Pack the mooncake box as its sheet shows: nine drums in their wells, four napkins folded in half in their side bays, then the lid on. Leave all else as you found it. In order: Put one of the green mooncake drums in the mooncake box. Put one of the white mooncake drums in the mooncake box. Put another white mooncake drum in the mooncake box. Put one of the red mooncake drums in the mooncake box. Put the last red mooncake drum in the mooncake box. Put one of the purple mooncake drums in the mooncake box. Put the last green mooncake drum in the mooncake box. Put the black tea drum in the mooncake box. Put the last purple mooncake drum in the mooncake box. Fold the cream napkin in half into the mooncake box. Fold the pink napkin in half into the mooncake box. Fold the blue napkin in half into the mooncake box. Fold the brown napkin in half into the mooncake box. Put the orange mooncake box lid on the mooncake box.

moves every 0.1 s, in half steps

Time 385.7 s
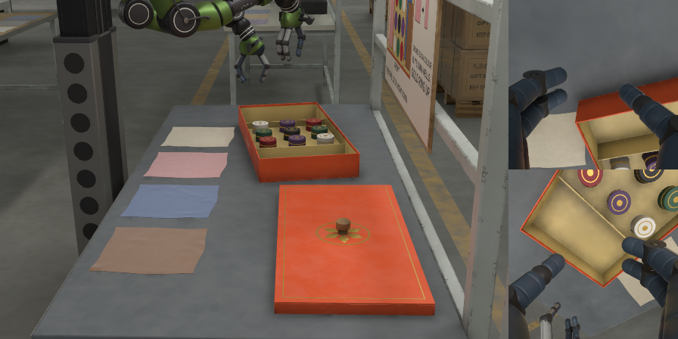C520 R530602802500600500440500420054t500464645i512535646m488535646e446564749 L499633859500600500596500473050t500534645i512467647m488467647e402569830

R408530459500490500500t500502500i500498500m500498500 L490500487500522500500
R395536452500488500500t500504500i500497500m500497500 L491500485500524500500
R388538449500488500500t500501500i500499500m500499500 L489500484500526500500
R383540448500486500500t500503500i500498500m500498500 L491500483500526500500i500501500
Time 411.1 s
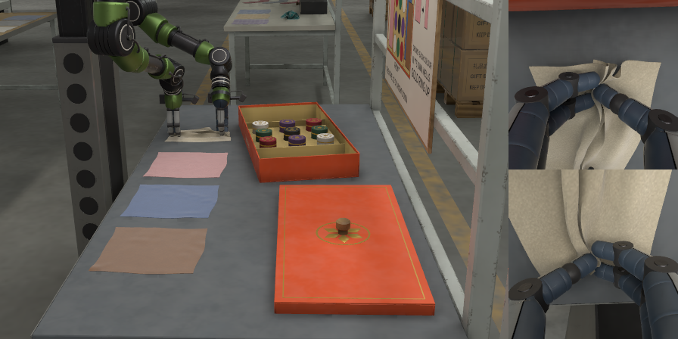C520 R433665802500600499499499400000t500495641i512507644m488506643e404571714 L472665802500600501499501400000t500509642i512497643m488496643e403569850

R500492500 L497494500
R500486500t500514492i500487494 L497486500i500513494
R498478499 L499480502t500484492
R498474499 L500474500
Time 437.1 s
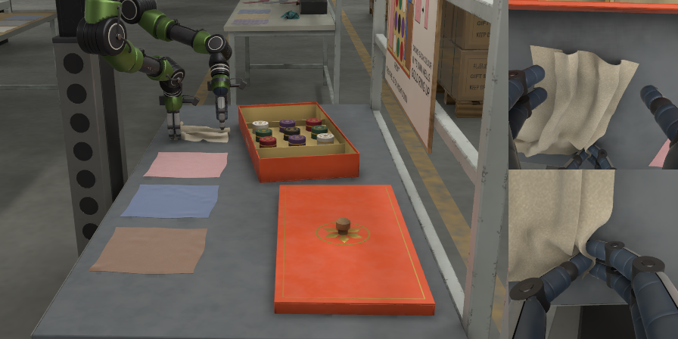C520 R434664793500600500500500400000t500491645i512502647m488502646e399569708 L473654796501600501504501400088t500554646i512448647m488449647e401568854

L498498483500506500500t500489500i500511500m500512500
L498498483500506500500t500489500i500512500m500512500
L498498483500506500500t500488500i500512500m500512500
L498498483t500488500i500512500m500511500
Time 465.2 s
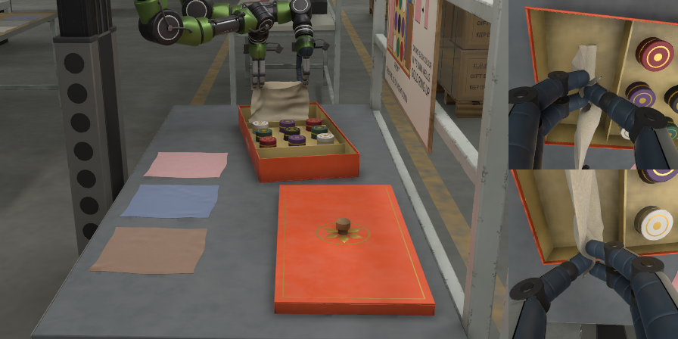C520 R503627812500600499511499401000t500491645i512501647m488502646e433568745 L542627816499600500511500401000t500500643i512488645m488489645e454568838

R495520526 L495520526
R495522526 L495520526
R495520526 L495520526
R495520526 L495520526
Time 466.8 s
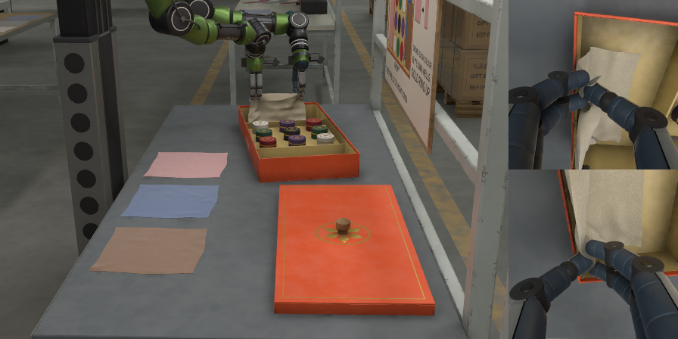C520 R501642829500600499511499401000t500491645i512501647m488502646e440564756 L540641834499600500512500401000t500500643i512488645m488489645e454568843

R495518519 L495516519
R498512516 L496512515
R497508510 L497508510
hold
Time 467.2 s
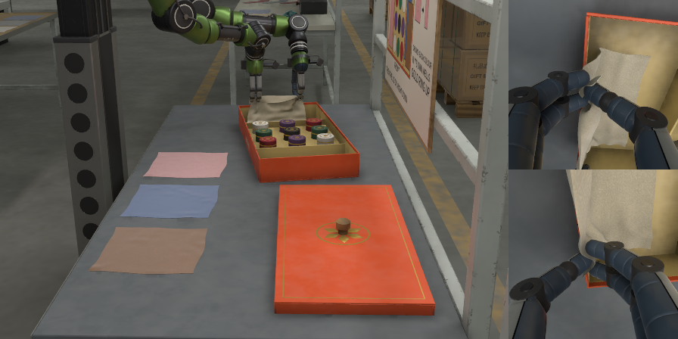C520 R501644832500600499511499401000t500491645i512501647m488501646e441563759 L540644836499600500512500401000t500500643i512488645m488489645e454568844

hold
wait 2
R498496496 L498494496
R499490492 L499490492
R499482482 L501482483
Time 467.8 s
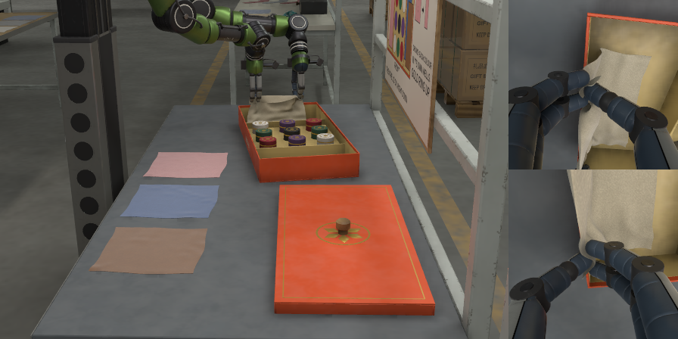C520 R501644832500600500511500401000t500491645i512501647m488501646e441563759 L540643836499600500512500401000t500500643i512488645m488489645e454568844

R500474474 L500476474501502498500
R501468466 L501468466
R502462461 L502462461
R503458457 L503458457
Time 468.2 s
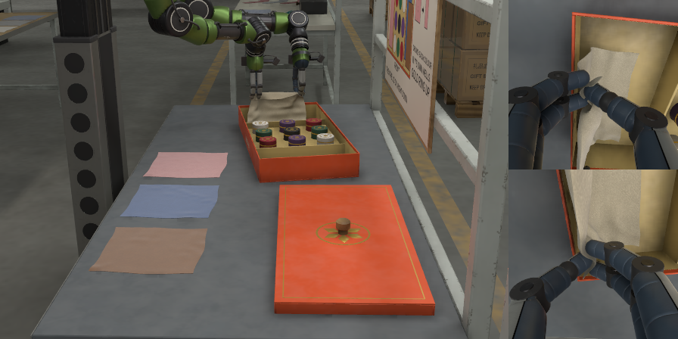C520 R501639827500600500511500401000t500491645i512501647m488501646e439565755 L540639832500600500511500401000t500500643i512488645m488489645e453568842

R501458456 L503456457
R503456457502500501500 L501456456
R503456457 L501456456
R504456455 L504456455
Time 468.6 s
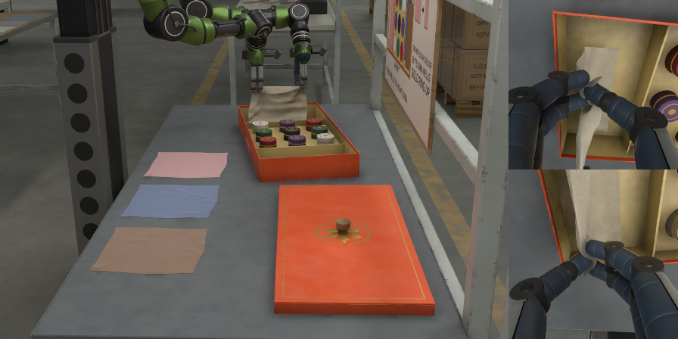C520 R502632821500600500511501401000t500491645i512501647m488501646e436567750 L541632825500600500511500401000t500500643i512488645m488489645e453568841

R506458456 L507456455
R509458456 L509456456
R510458457 L510458457
R513458457 L513458457
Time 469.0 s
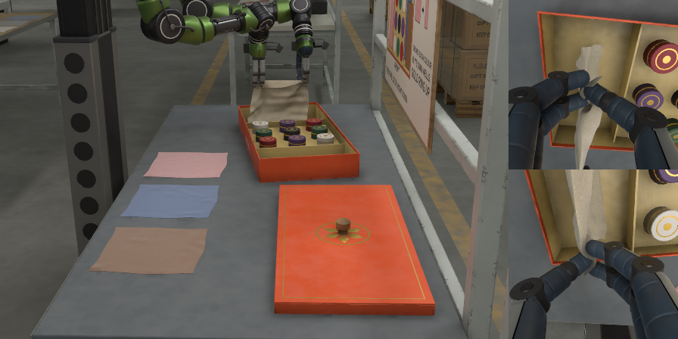C520 R503626814499600501511501401000t500491645i512501647m488501646e434568747 L543626818500600500511500401000t500500643i512488645m488489645e454568839

R513458457 L513456457
R513460457 L513458457
R512462459 L510462457
R511470460 L509468462
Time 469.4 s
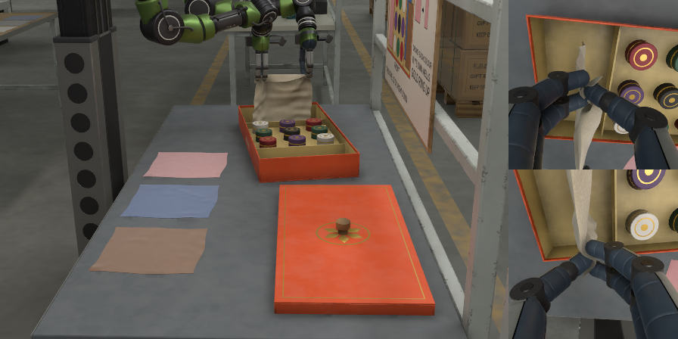C520 R506619807499600501511501401000t500491645i512501647m488501646e434568744 L545619811500600500511500401000t500500643i512488645m488489645e457567837

R508476463 L506476462
R504486465 L506484466
R503492470 L502492468
R502500474 L501500473
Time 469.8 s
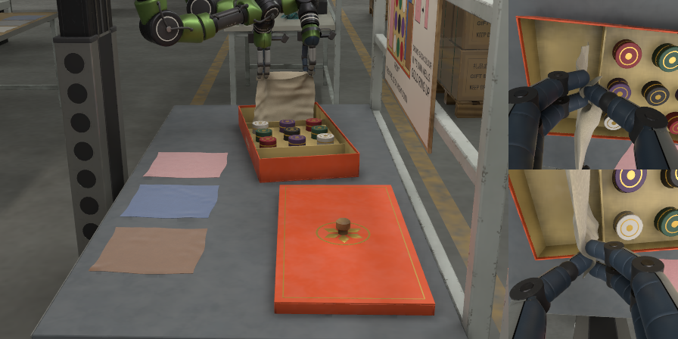C520 R507616802499600501511501401000t500491645i512501647m488501646e433569743 L546616806500600500511500401000t500500643i512488645m488489645e459566835

R500504480 L500504480
R500508487 L500508487
R498512493 L499512494
R498518499 L497518500
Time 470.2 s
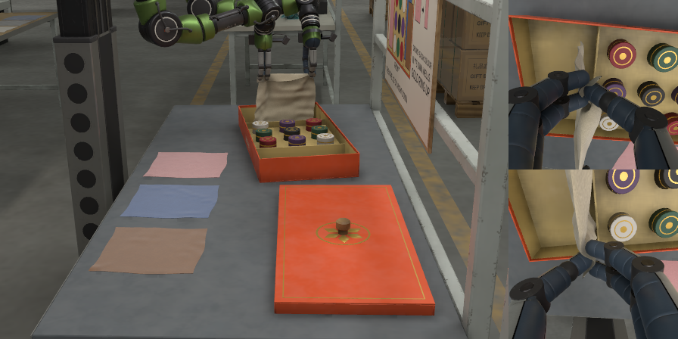C520 R508618799499600501511501401000t500491645i512501647m488501646e433569742 L547618803500600500511500401000t500500643i512488645m488489645e459566835

R496520505 L496520505
R495522509 L495522509
R496524515 L497522513
R497524518 L497524518
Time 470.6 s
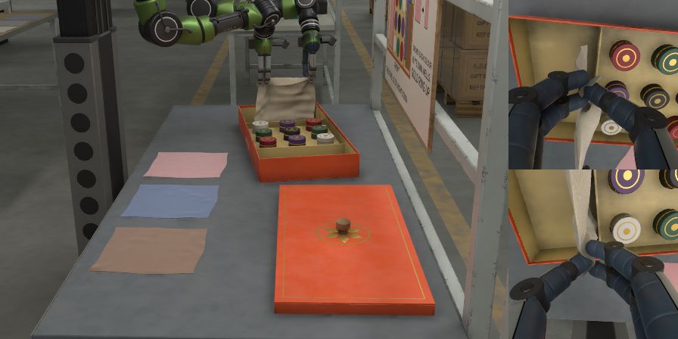C520 R507621800499600500511500401000t500491645i512501647m488501646e433569742 L547621805500600500511500401000t500500643i512488645m488489645e459566835

R495524519 L495524519
R494522524 L494522524
R493520525501500498500 L495520526
R495520526 L494520528
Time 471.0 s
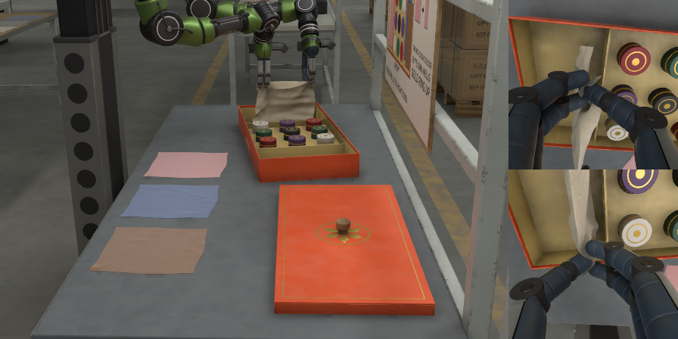C520 R507625804499600500511500401000t500491645i512501647m488501646e434569743 L546625808500600500511500401000t500500643i512488645m488489645e458566836

R495520526 L495520526
R495520526 L495522526
R495522526 L496522528
R495522526 L495522526
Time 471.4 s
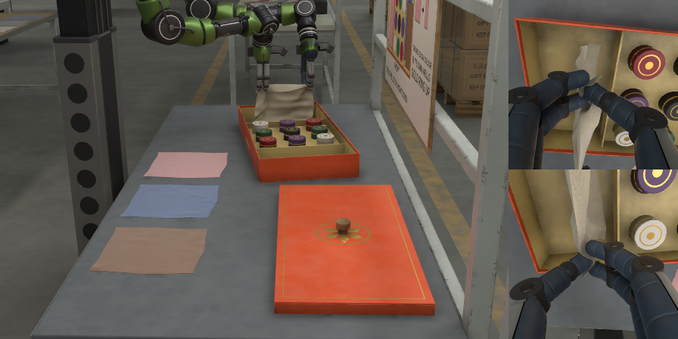C520 R507629808500600501511501401000t500491645i512501647m488501646e435568745 L546629813500600500511500401000t500500643i512488645m488489645e458567837

R494522528 L495520526
R494520528 L495520526
R495520526 L495520526
R495522526 L495522526
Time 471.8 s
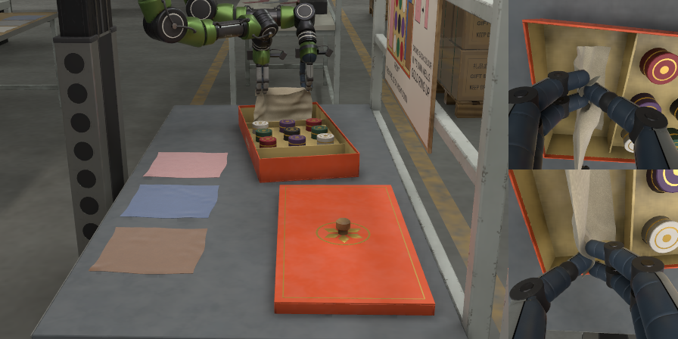C520 R506632813500600501511501401000t500491645i512501647m488501646e436567747 L545632817500600500511500401000t500500643i512488645m488489645e457567839

R495522526 L495522526
R495522526 L495522526
R495522526 L495520526
R495522526 L495520526
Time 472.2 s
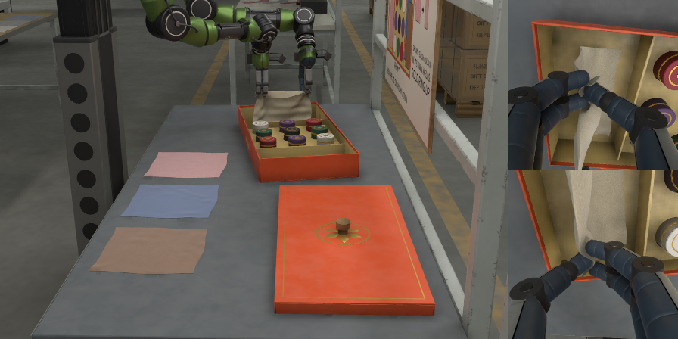C520 R506636818500600501511501401000t500491645i512501647m488501646e438566750 L545636822500600500511500401000t500500643i512488645m488489645e457567840

R495520526 L495520526
R495520526 L495522526
R495520526 L495520526
R492522527 L495520526
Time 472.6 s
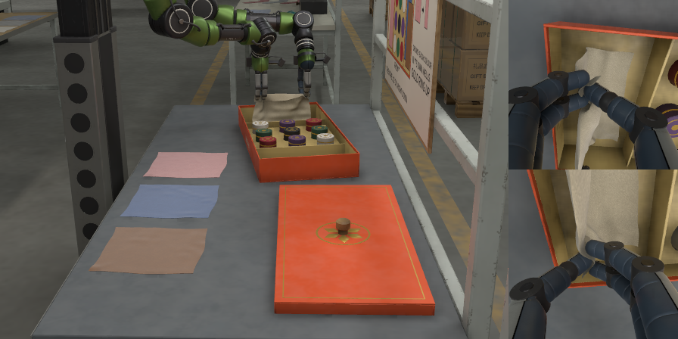C520 R505640822500600500511501401000t500491645i512501647m488501646e440565753 L544640826500600500511500401000t500500643i512488645m488489645e457567841

R495520526 L495520526
R493522525 L495522526
R495522526 L495522526
R494520524 L496520525
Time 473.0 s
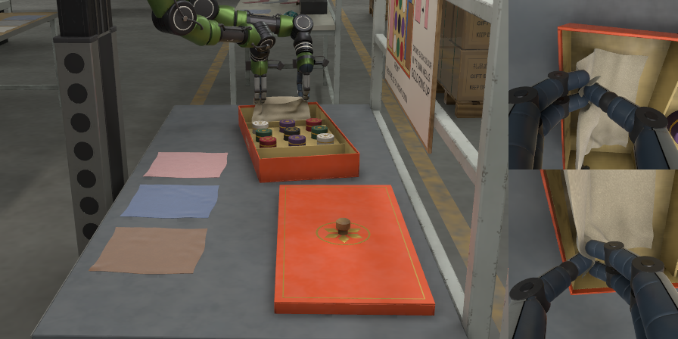C520 R504644827500600501511501401000t500491645i512501647m488501646e442563756 L544644831500600500511500401000t500500643i512488645m488489645e458567842

R496516522 L496516522
R496512515 L495512516
R497506510 L495508509
R496504505 L496504505
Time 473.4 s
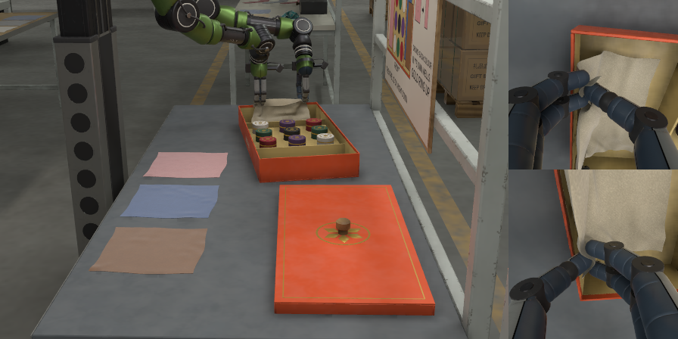C520 R504646830500600501511501401000t500491645i512501647m488501646e444562759 L544646834500600500511500401000t500500643i512488645m488489645e459566843

hold
hold
hold
R498498496 L498498496
R499498492 L499498492
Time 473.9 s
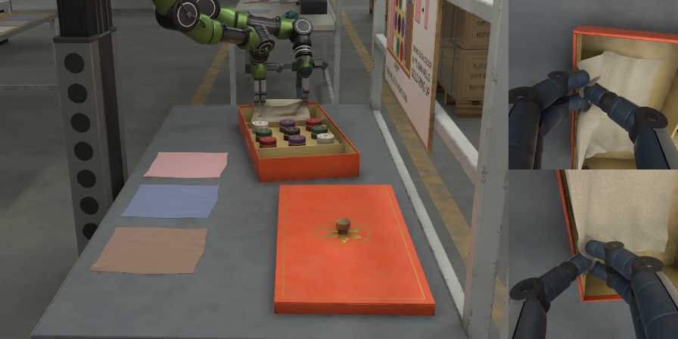C520 R504647830500600501511501401000t500491645i512501647m488501646e444562759 L544647834500600500511500401000t500500643i512488645m488489645e459566843

R499500484 L499500484
R500500477 L500500477
R501502473498500499500 L501500473
R500502470 L500500470
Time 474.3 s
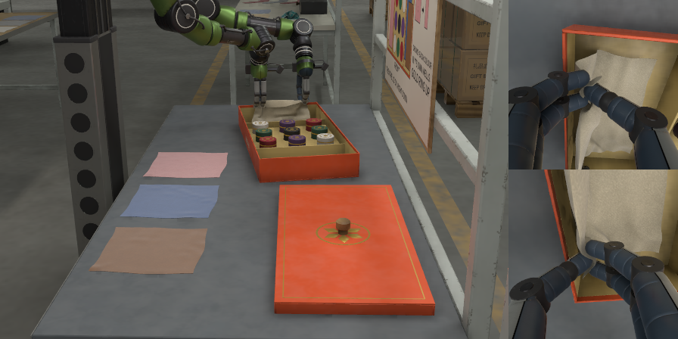C520 R504647827500600501511501401000t500491645i512501647m488501646e443562757 L544647832500600500511500401000t500500643i512488645m488489645e459566842

R502502468 L500502470
R502504468 L500504470
R502506471 L502508471
R501510473 L501510473
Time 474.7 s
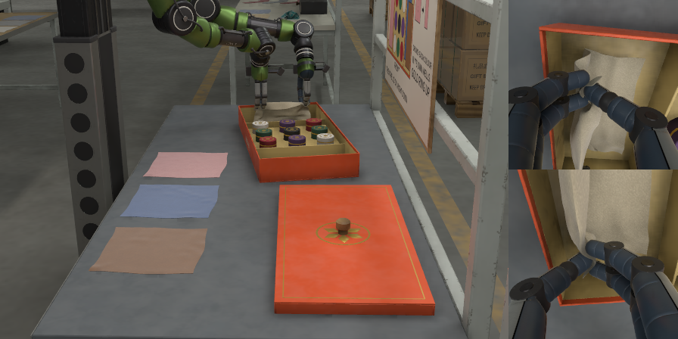C520 R505648823500600500511500401000t500491645i512501647m488501646e442564755 L544648827500600500511500401000t500500643i512488645m488489645e460566841

R501512473 L501512473
R501514473 L500514474
R500516474 L500516474
R500518474 L501516476
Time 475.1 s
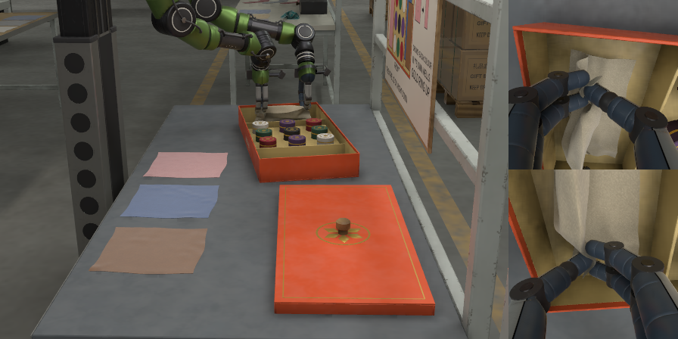C520 R506650819500600500511500401000t500491645i512501647m488501646e442564753 L545650823500600500511500401000t500500643i512488645m488489645e461565840

R500520477 L500518477
R501520478 L500520480
R500522480 L499522482
R499522482 L501522483
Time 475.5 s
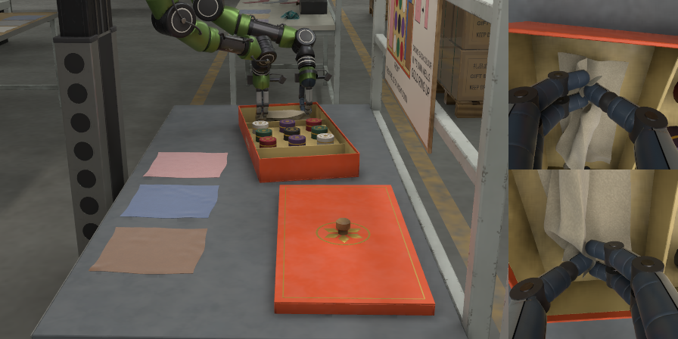C520 R506654815500600500511500401000t500491645i512501647m488501646e442564752 L545654820500600500511500401000t500500643i512488645m488489645e463564839

R499522484 L499522482
R499522484 L499522484
R500522487 L498522486
R499520489 L500518490
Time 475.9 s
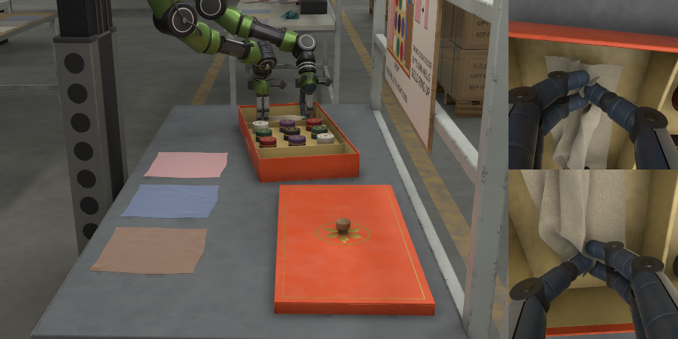C520 R506657813500600500511500401000t500491645i512501647m488501646e443564752 L545658817500600500511500401000t500500643i512488645m488489645e466563838

R499516492 L498514493
R498512496 L498510496
hold
R498502499
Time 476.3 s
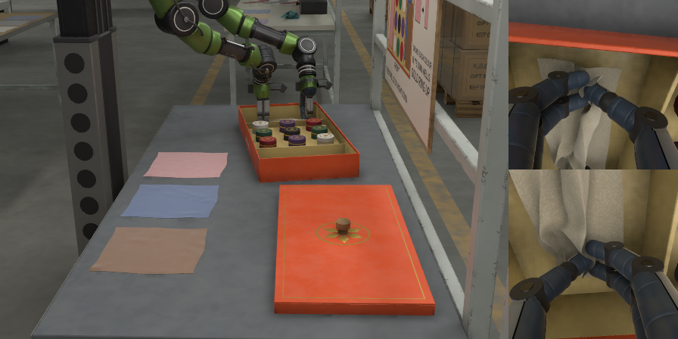C520 R506660812500600500511500401000t500491645i512501647m488501646e444564752 L545660817500600500511500401000t500500643i512488645m488489645e467562838

hold
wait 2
R498496499 L498496499
R497492500 L497492500
R498486503 L498486503
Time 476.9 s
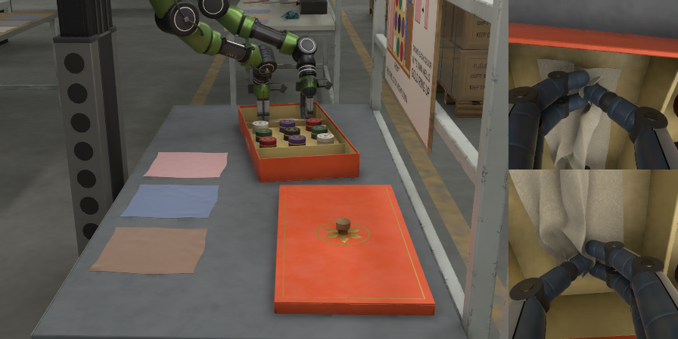C520 R506660812500600500511500401000t500491645i512501647m488501646e444564752 L546660817500600500511500401000t500500643i512488645m488489645e467562838

R495480506 L496482505
R495474509 L495474509
R494468511500498500500 L494468511
R496464512 L495464514
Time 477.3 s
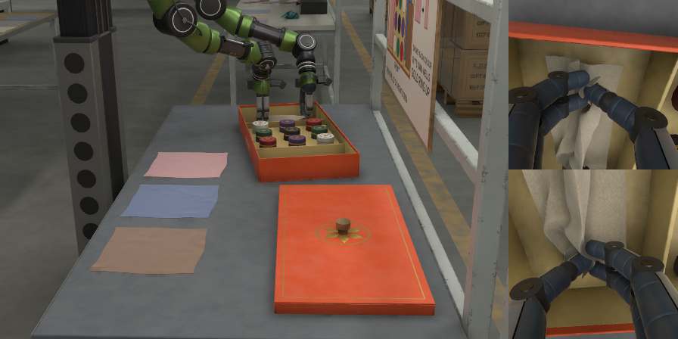C520 R506656814500600500511500401000t500491645i512501647m488501646e442564752 L545656818500600500511500401000t500500643i512488645m488489645e465564838

R496462512 L496462515
R496464515502500501500 L496464515503500500500
R497464518 L496464515
R497466518504500501500 L495466516504500501500
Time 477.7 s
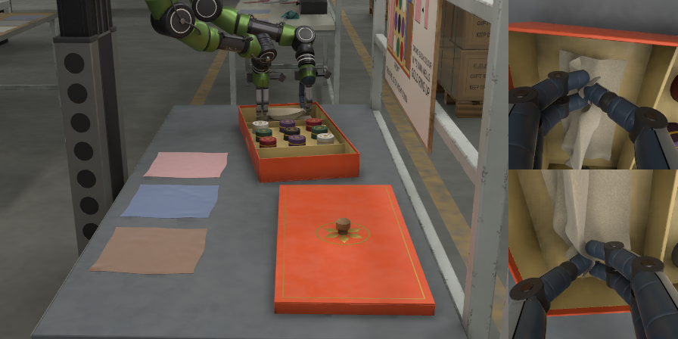C520 R506651816500600500511501401000t500491645i512501647m488501646e441565752 L545651820500600501511501401000t500500643i512488645m488489645e461565839

R495468519 L495468519504500501500
R495468519504500501500 L495468519504500501500
R494470521504500501500 L495470519504500501500
R496470522507500500500 L496470522507500500500
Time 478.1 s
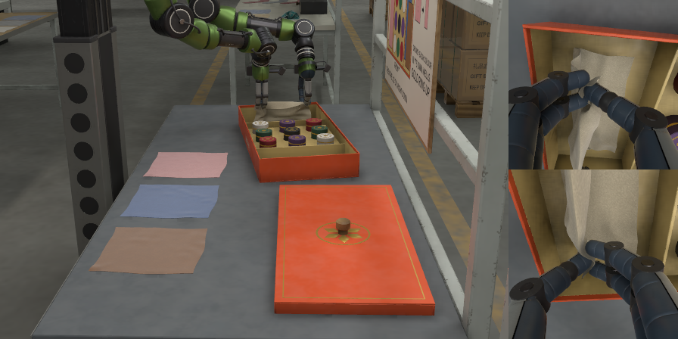C520 R505646820500600503512503401000t500491645i512501647m488501646e440565752 L545646824500600503511503401000t500500643i512488645m488489645e459566840

R494474521507500500500 L496472522507500500500
R497476520510500500500 L496476522509500502500
R496480522512500501500 L494480521512500501500
R496486522513500503500 L496486522514500501500
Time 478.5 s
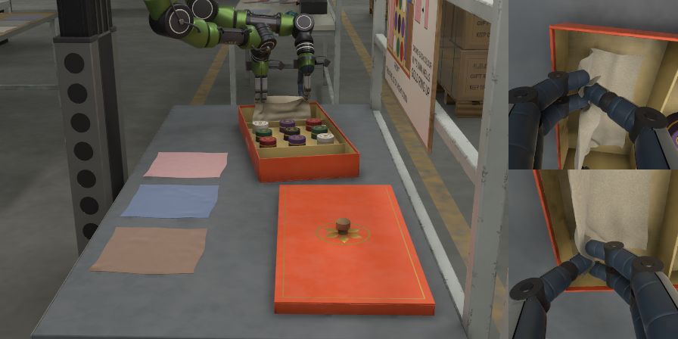C520 R505642823499600507512508401000t500491645i512501647m488501646e440565752 L544642828500600507511507401000t500500643i512488645m488489645e458567840

R496492522514500501500 L496492522514500501500
R496498522516500502500 L496496522516500502500
R496504522519500502500 L496502522519500502500
R494508521519500502500 L497506520519500502500
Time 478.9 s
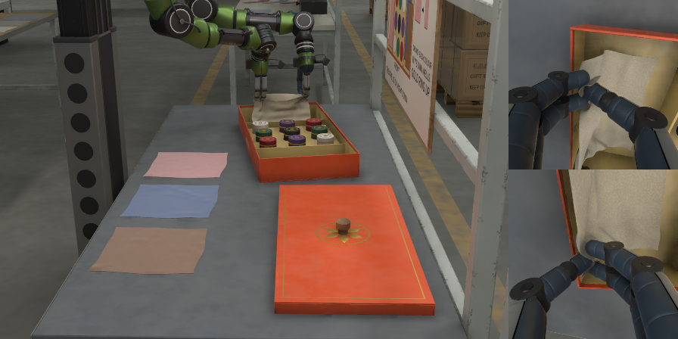C520 R504641827498599516512516402000t500491645i512501647m488501646e440565752 L544641832499599516511516402000t500500643i512488645m488489645e457567840

R495510519519500502500 L495508519519500502500
R495510516519500502500 L495510516519500502500
R496510515519500502500 L496512515519500502500
R496510512517500501500 L497510513517500501500
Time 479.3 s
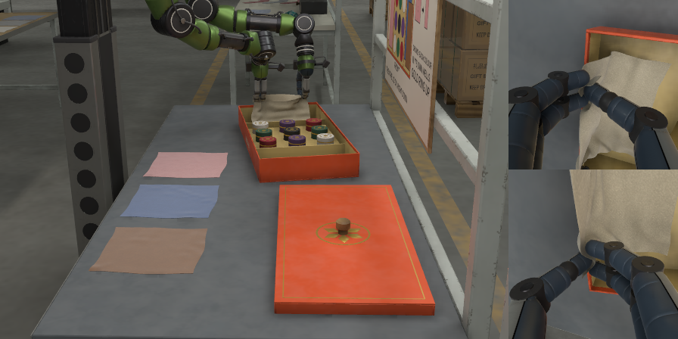C520 R504643831497597526511526404000t500491645i512501647m488501646e441565752 L543643835497597526510526404000t500500643i512488645m488489645e458566839

R497510510514500501500 L497510510514500501500
L497506508510500500500
R498504503507500500500 L496504505507500500500
hold
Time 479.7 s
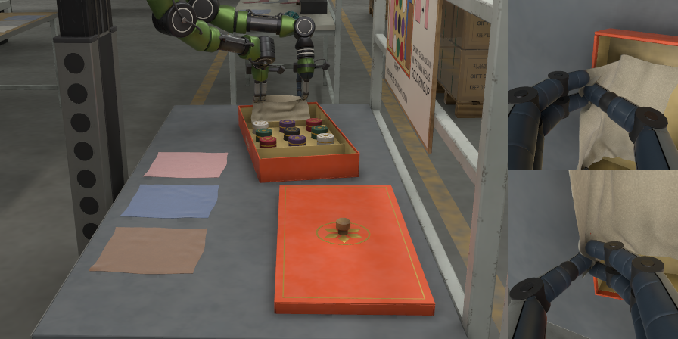C520 R504645832496595532511532406000t500491645i512501647m488501646e442564752 L543645837497595532510532406000t500500643i512488645m488489645e459566839

R497500500
hold
hold
R498496496498500499500 L498496496
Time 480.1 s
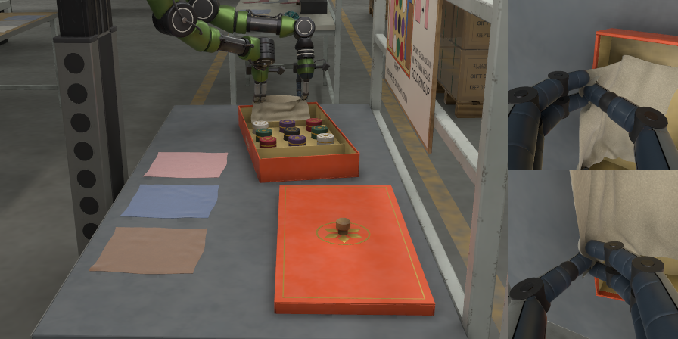C520 R504645833496594533511533406000t500491645i512501647m488501646e442564752 L543645837497594533510533406000t500500643i512488645m488489645e459566839

R498492493496500499500 L499492492497500500500
R497486488493500500500 L500486487493500500500
R499480482491502498500 L499478482491500498500
R500474474488502499500 L501472476487500497500
